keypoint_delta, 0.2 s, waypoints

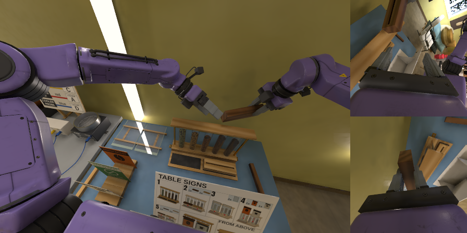R 348 353 371, -14 96 26, 20 29 -94, 30. L 134 307 305, 76 58 -29, 17 -60 -78, 82. Base. Camera 1474, 0 73 68, 100 0 0

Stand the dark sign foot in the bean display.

R467488465490485517496491543 L500500500500500500500500500 B500500500
